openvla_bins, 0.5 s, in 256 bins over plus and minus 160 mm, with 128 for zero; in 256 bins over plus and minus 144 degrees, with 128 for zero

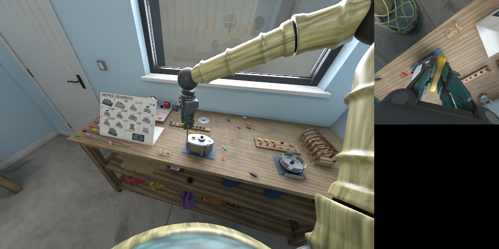R 1 -2 645, -2 78 62, -42 -57 71, 14. Base. Camera 618, 0 -79 -62

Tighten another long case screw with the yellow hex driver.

125 124 124 128 137 136 0 128 128 128
